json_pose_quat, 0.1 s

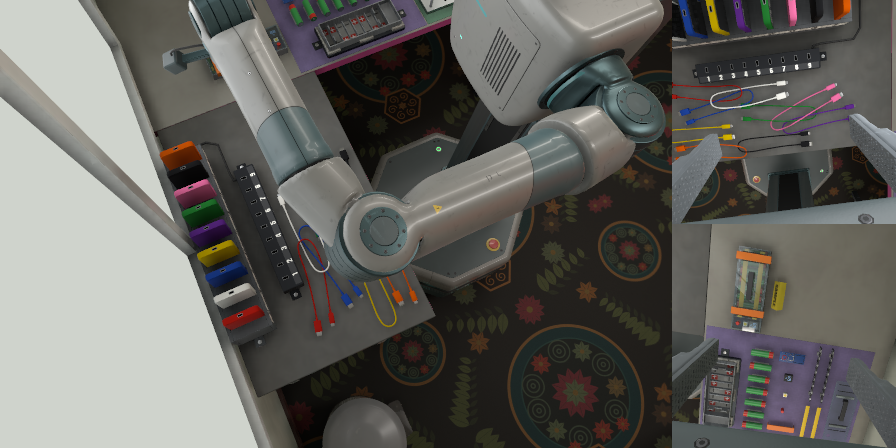R 440 -588 401, 0 1 -100, 0 -100 -1, 128. L 550 -72 414, 0 1 -100, 0 -100 -1, 128. Base. Camera 608 390 1226, -12 -27 -96, -91 42 0
{"right": {"position": [0.440, -0.588, 0.401], "rotation": [0.004, -1.000, 0.000, 0.001], "gripper": 0.128}, "left": {"position": [0.550, -0.072, 0.414], "rotation": [0.004, -1.000, 0.000, 0.001], "gripper": 0.128}, "base": [0.000, 0.000, 0.000]}

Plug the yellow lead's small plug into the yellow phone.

{"right": {"position": [0.439, -0.582, 0.404], "rotation": [0.001, -1.000, 0.000, 0.001]}, "left": {"position": [0.549, -0.066, 0.415], "rotation": [0.001, -1.000, 0.000, 0.001]}, "base": [0.000, 0.001, 0.001]}
